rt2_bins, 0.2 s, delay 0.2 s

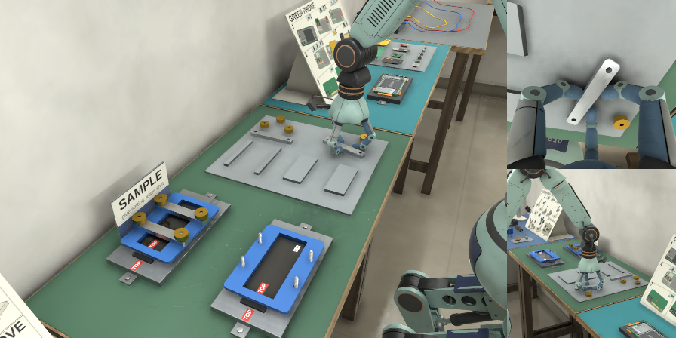R 369 -95 4, 0 0 -100, -28 -96 0, 30, tips 0 -22 133, 20 12 132, -21 12 132. Base. Camera 137 805 554, 40 -73 -56, -88 -47 -2

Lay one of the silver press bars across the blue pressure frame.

0 128 127 129 128 128 128 211 128 128 128 128 128 128 128 128 128 128 128 128
